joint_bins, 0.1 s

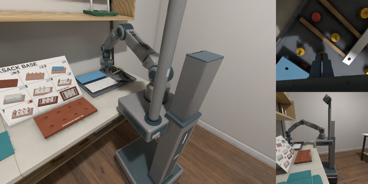R joints -5 59 -2 69 3 52 37, 704 43 33, 0 0 -100, -57 -82 0, 3. Torso joints 552. Base. Camera -375 513 593, 64 -53 -56, -59 -80 8

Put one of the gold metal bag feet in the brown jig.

128 123 128 129 128 132 128 1 128 128 128 128
